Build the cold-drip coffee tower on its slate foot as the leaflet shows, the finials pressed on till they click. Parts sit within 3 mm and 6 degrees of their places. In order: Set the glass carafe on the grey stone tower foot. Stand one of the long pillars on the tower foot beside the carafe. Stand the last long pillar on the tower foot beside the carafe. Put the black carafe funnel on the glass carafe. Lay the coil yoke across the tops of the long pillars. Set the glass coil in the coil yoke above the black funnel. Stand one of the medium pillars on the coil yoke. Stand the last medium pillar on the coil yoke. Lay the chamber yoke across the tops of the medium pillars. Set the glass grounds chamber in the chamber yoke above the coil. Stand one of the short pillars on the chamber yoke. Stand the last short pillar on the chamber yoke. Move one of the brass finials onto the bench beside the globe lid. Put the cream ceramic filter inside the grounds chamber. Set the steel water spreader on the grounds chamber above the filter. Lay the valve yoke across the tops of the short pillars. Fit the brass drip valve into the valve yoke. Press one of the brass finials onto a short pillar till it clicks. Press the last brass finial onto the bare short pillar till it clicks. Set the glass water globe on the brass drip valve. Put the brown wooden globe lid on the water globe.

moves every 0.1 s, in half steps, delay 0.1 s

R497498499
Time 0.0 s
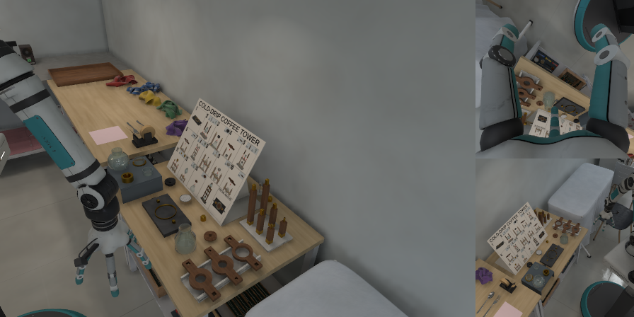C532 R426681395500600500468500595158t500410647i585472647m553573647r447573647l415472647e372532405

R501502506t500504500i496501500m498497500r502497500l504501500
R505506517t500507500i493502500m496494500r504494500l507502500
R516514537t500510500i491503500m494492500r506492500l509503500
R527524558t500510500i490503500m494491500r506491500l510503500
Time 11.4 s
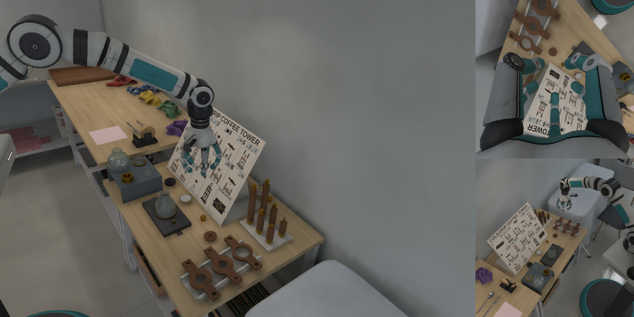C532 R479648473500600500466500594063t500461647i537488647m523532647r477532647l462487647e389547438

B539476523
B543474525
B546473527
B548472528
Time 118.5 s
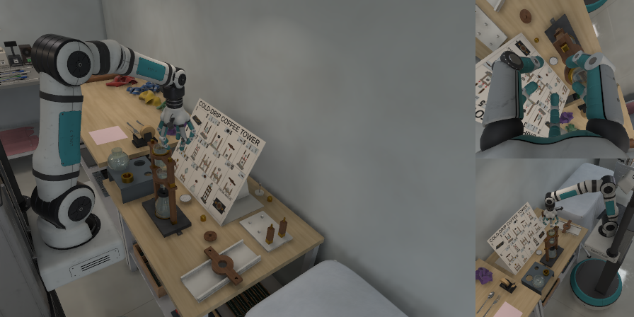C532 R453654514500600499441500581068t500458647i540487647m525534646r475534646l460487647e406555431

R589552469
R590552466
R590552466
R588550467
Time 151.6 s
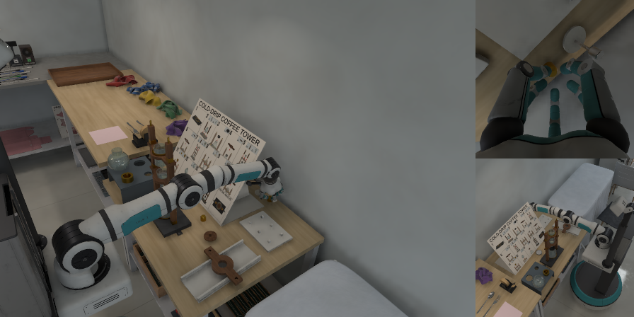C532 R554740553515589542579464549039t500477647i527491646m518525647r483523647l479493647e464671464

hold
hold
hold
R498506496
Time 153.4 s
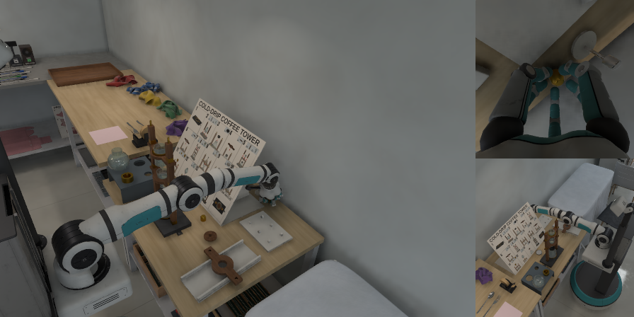C532 R554747552515589542579464549033t500481647i523492647m517523647r485521648l480493647e465673465

Rt500498500i496501500r502497500
Rt500496500i496501500r502497500
Rt500494500i496502500r503496500
Rt500493501i496502500r503496500l499500500
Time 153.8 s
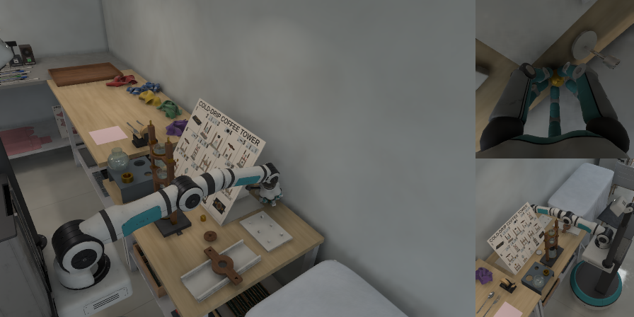C532 R554747552515589542579464549031t500481646i520493648m517523647r487518648l481494647e465673465

R497502497t500493502i496502500r503495499
Ri495503499r504494498
Rt500496504i493504497r505493496
Rt500499503i492504496
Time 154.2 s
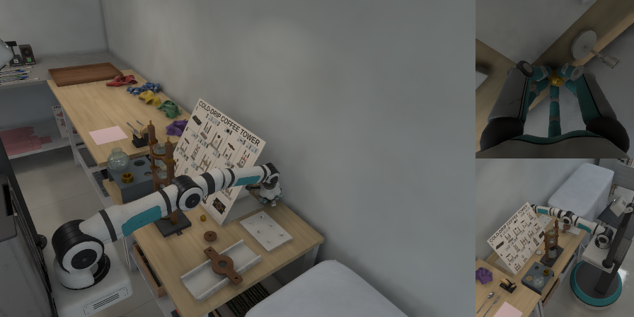C532 R554747553515589542579463549031t500478646i519494649m517523647r488516649l480494647e465673465

R497502497
R499494498t500501500i497502498r504498498
R499482498t500500499r507497497
R499474498t500500498i496504498r509497496
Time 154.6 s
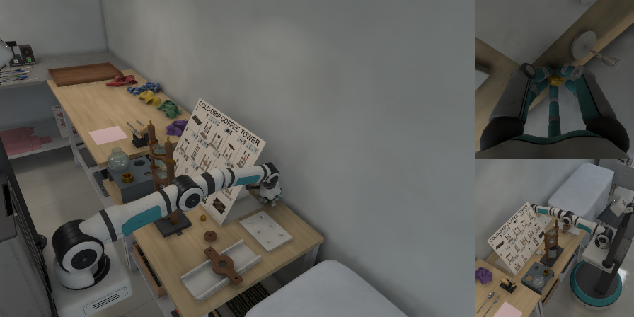C532 R554746552515590542579464549030t500480647i518493649m517523647r487515648l480494647e465673465

R497468499t500500499i495505497r510496496
R497480497i493506496
Rt500500501i493507496r507494496
hold
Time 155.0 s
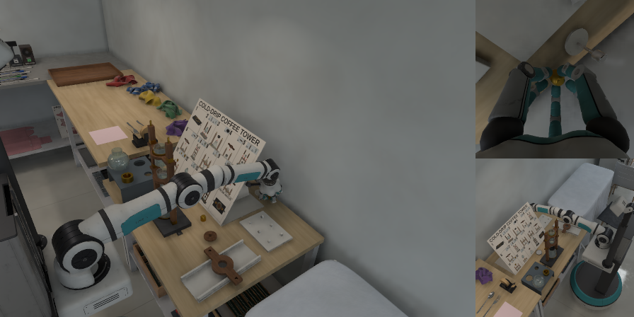C532 R553742553515590542579464549030t500480646i520493649m517523647r491517648l480494647e464670464

hold
R503494486
R506490473
R513484453
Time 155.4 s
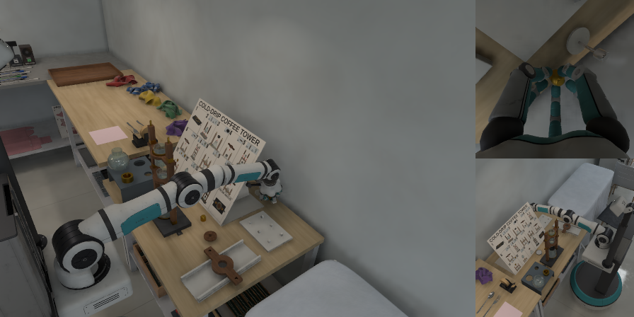C532 R554742551515589542579464549030t500480647i520494649m517523647r491517648l480494647e464669464

R514480435
R511476419
R501476410
R481480410
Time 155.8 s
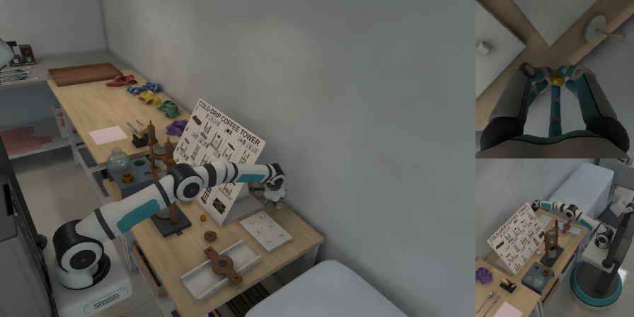C532 R557738537515589542579463549030t500480647i520494649m517523647r491517648l480494647e465656458

R462484416
R441490423
R426494429
R418496435
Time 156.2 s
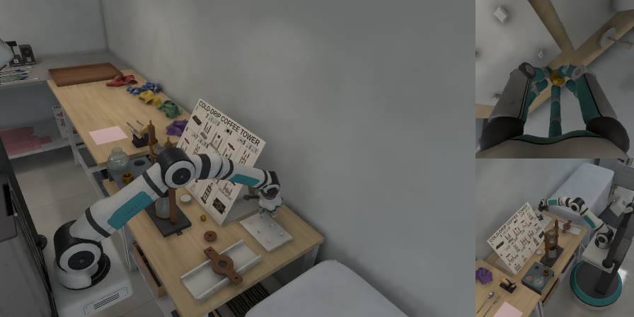C532 R548735520515589543579463549030t500480647i520494649m517523647r490517648l480494647e460636449

R415498438
R414500441499500503500
R416502440
R423504446
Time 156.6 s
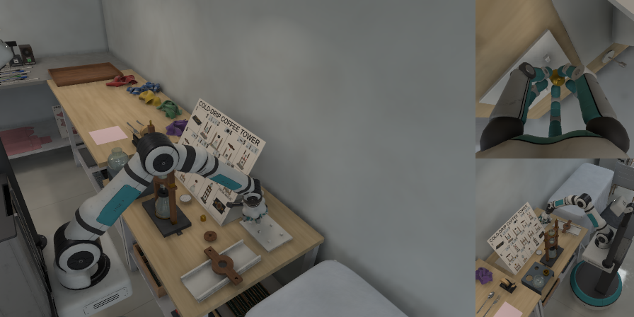C532 R530735507515589543579463549030t500480647i520494649m517523647r490517648l480494647e450620441

R428508452
R433514459
R436520466
R443526474
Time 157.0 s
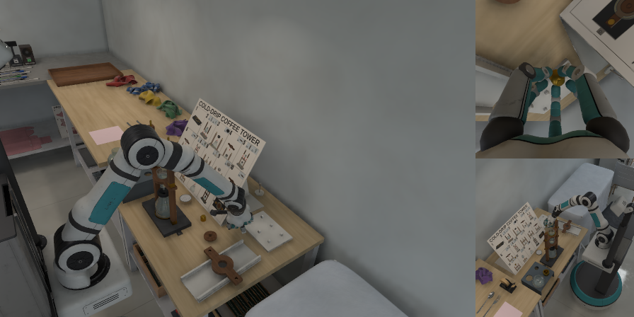C532 R515738497515589542579464549030t500480647i520494649m517523647r490517648l480494647e442612436

R450528480
R466526486
R479520492
R491518495
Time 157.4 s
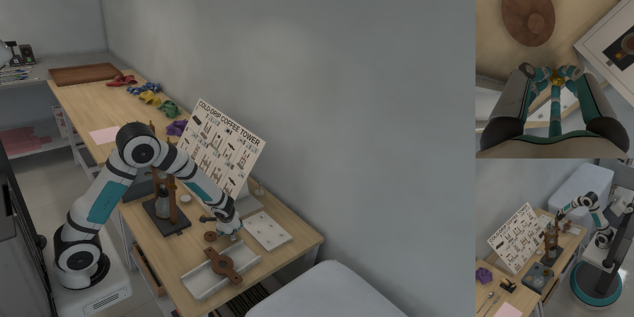C532 R506744493515589542579464549030t500480647i520494649m517523647r490517648l480494647e439610435

R497514497
R499508498
hold
hold
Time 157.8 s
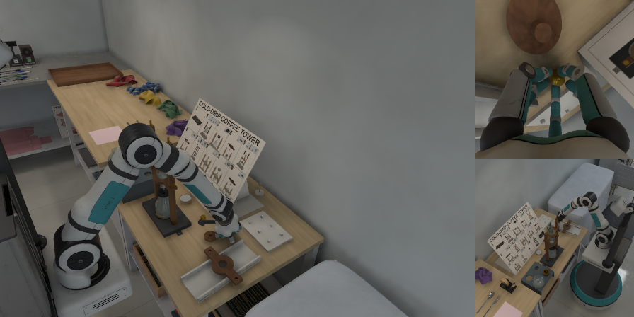C532 R505746493514589542579464549030t500480647i520494649m517523647r490517648l480494647e440611436

hold
hold
hold
R500498500
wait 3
Rt500497500i504499500m501502500r498503500l499500500
hold
Rr498503500
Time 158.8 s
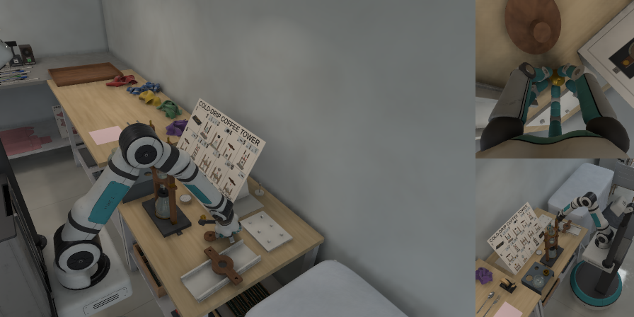C532 R505746493514589542579464549030t500480647i521494649m517523647r490517648l480494647e441611436

Rt500498500i504499500r498503500
R499500498t500498500i502499500r498503500
Ri501500500
Ri499500501
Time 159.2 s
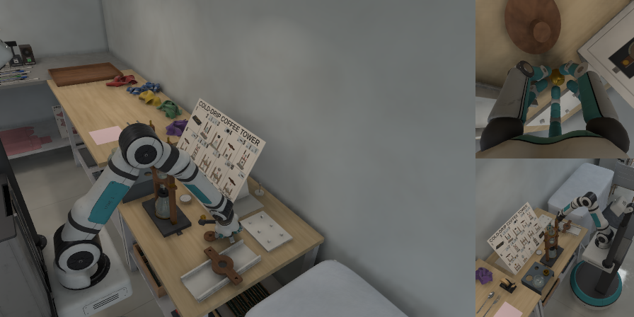C532 R505746493514589542579464549036t500478646i525493649m518525647r487521648l479493647e441611436

Rt500498502
Ri499500500
hold
Rt500498502
hold
R499498498
R500490500t500497501
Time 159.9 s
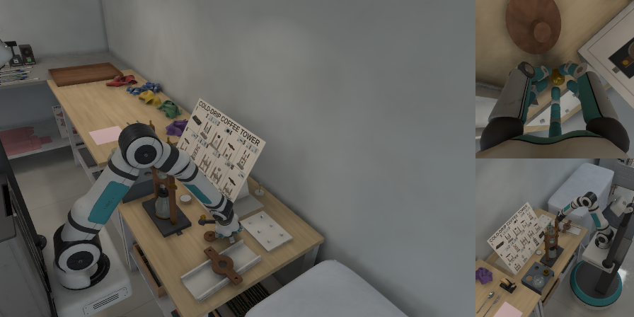C532 R505746493514590542579464549036t500478647i524493649m518525647r487522648l479493647e440611436

R502478499t500497500
R515458505t500499499i501500500r499500500
R533446510502498499500t500501499i503499500r498501500
R556444524504494500500t500502499r497501500
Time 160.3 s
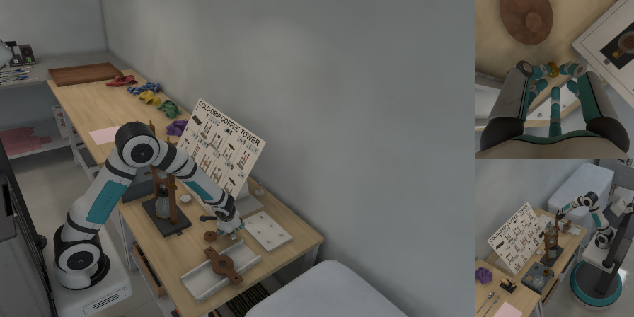C532 R508740494515589542579464549038t500476647i524493649m518525647r486522648l479493647e439609435

R574452536504490500500i503499500
R586468548506488499500i503499500r498501500
R589482556508486499500i503499500
R590490558511484500500i503499500
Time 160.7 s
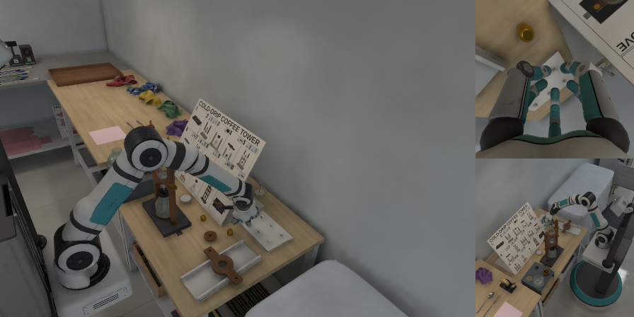C532 R524732503511588547576462554039t500477647i528492649m518525647r484523648l479493647e444613436

R590492558510484498500i501499499r499500499
R590492558510486498500
R586492559510486498500
R576494561510486498500i499500499
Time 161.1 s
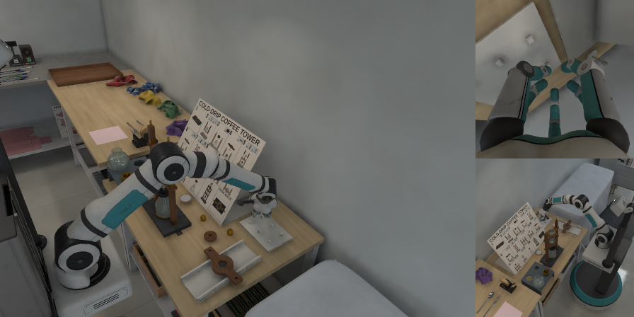C532 R543731517505585553569459559039t500477647i529491648m518525647r483523647l479493647e457628442

R563494567510488498500
R544494568509490496500i498500499
R527496569509490496500i499500499
R510498570509490496500
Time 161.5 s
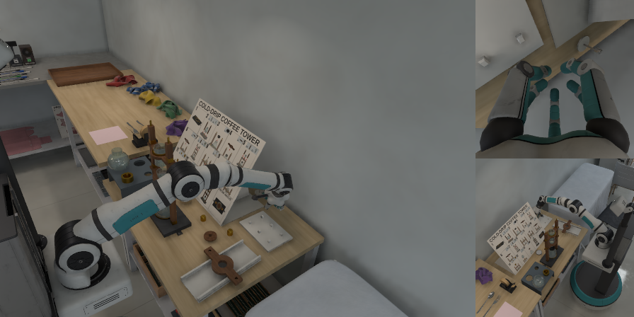C532 R555730531501581558563454563039t500477647i528491647m518525647r483523647l479493647e467647448

R495500570510490498500
R483500568510492498500
R475502565507492497500
R470502563506494498500
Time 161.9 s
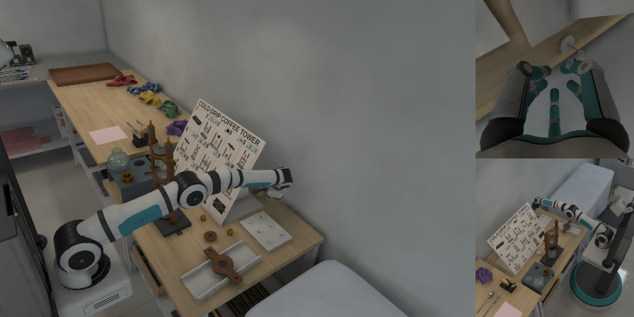C532 R553731547497578563558450565039t500477647i527491647m518525647r483523647l479493647e469661455

R468502562
R467502560
R466504558
R474502546
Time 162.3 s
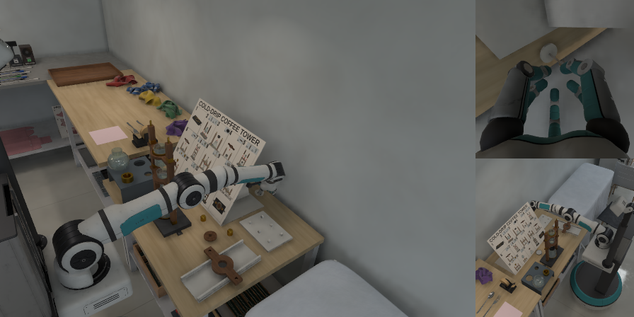C532 R546732560496577564556449565039t500477647i527491647m518525647r483523647l479493647e466667461

R482500529
R490498513
hold
hold
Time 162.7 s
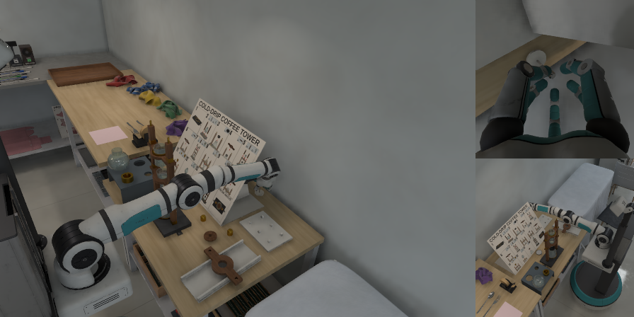C532 R543732566497577564556449565039t500477647i527491647m518525647r483523647l479493647e464671464

R498498496
hold
R497502497
R496510495
R498518494
R498522496
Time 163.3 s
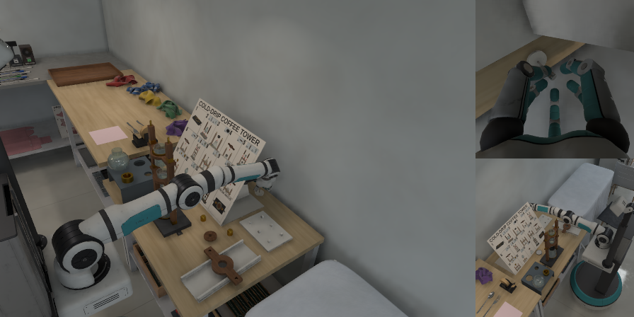C532 R542734566497577564556449565039t500477647i527491647m518525647r483523647l479493647e464671464

R498520496
hold
R498498496
hold
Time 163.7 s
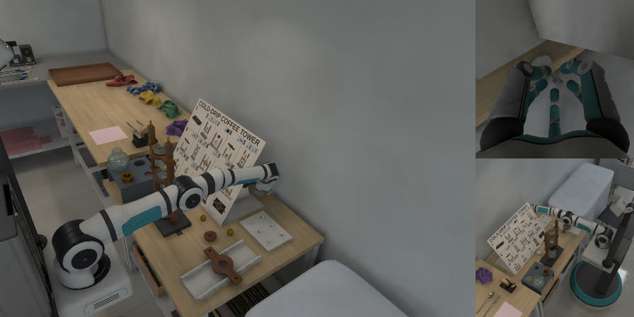C532 R543738566497577564556449565039t500477647i527491647m518525647r483523647l479493647e465673464

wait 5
Ri497501501r502498501
hold
hold
Ri497501500r502498500
Ri497501500r502498500
Rr502498500
Ri497501500r502497500
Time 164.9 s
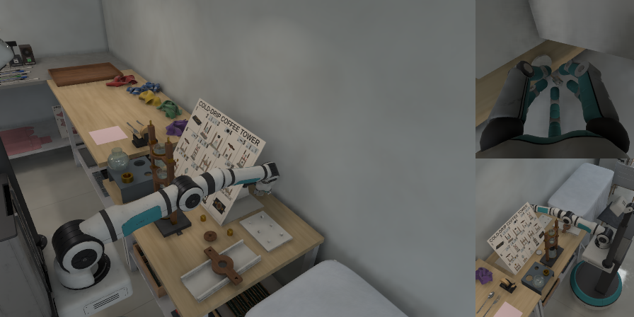C532 R543738566497577564556448565036t500477647i523492648m518525647r486520648l479493647e465673464

Ri497501500
Rr502497500
Ri497501500
Ri497501500r502497500
hold
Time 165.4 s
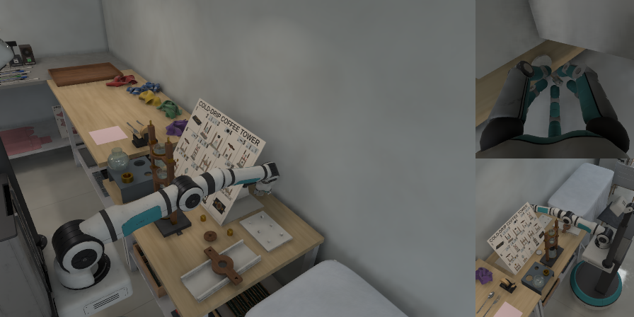C532 R543738566497577564556448565034t500477647i519494648m518525647r488517648l479493647e465673464

Ri497501500r502497500
Ri497501500
Rr502497500
Ri497501500r502497499
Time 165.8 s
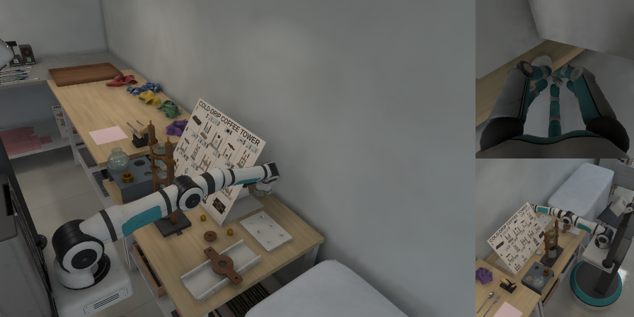C532 R543738566497577564556448565031t500477647i516495648m518525647r490514648l479493647e465673464

Ri496501499r503496499
Ri496501499
Ri496501499
Ri495502498r502496498
Ri494503497
Rr503496497
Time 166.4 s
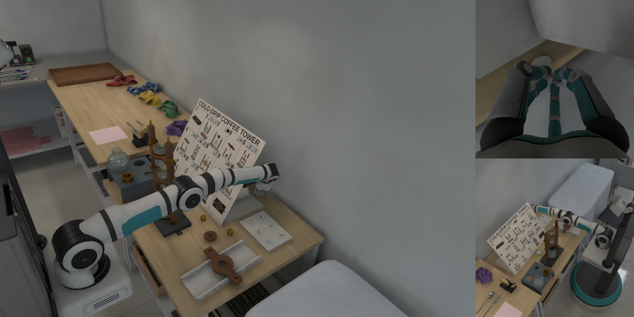C532 R543738566497577564556448565029t500477647i513495648m518525647r492511648l479493647e465673464

R496496495i495504497r504496497
R496488495r505496497
R498478496r505496497
R499474498
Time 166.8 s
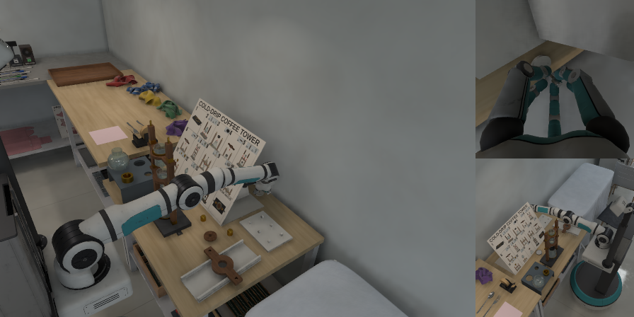C532 R542737566497577564556448565029t500477647i513496648m518525647r491511647l479493647e464671464

R498474496
R498482496
hold
hold
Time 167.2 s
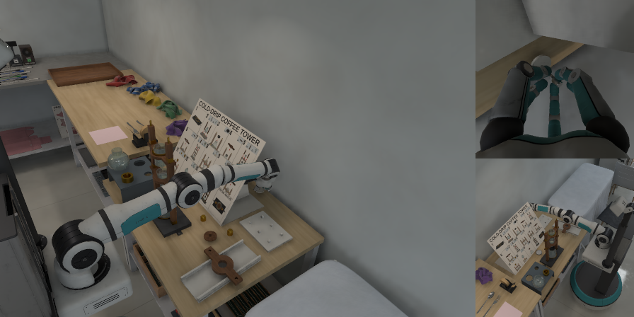C532 R542732566497577564556448565029t500477647i513496648m518525647r491511647l479493647e464669464

hold
R505494487
R512492473
R525490452
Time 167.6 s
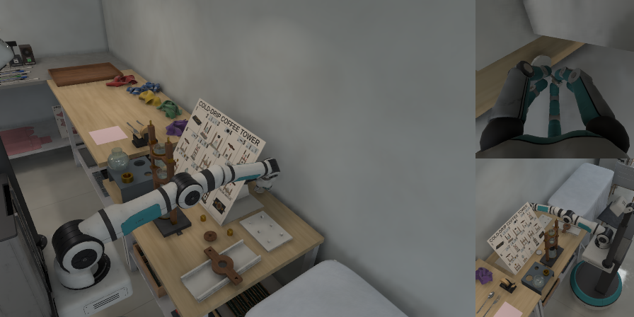C532 R543732565497577564556449565029t500477647i513496648m518525647r491511647l479493647e464670464

R535488435
R543486421
R542482415
R538484410
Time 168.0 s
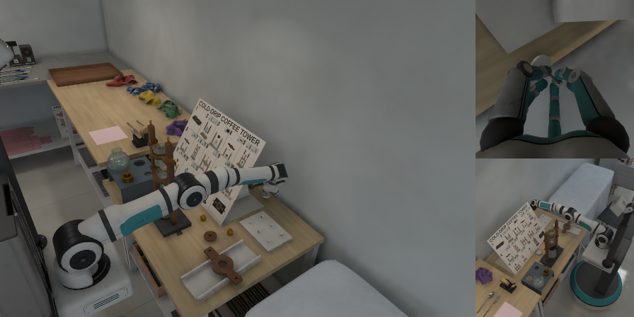C532 R550730553497577564556448565029t500477647i513496648m518525647r491511647l479493647e468666458

R527486406
R509486405
R492486405
R472488408
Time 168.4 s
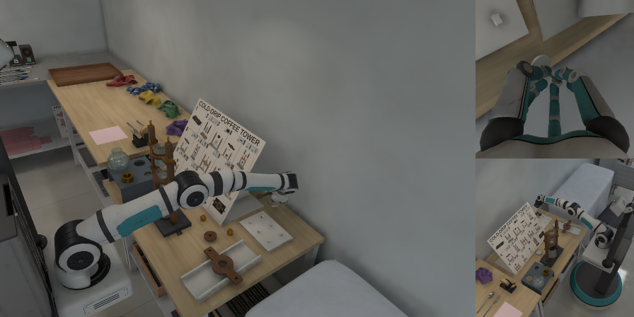C532 R557728534497577564556448565029t500477647i513496648m518525647r491511647l479493647e470655449

R456492412
R440494421
R426498427
R415498434
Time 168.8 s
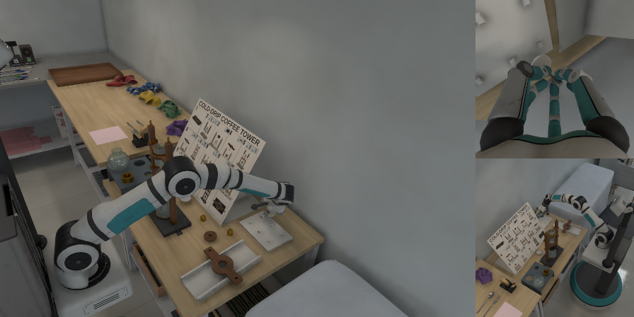C532 R549726515497576565556448564029t500477647i513496648m518525647r491511647l479493647e464636439

R411498438
R411498440
R411500440
R411500440
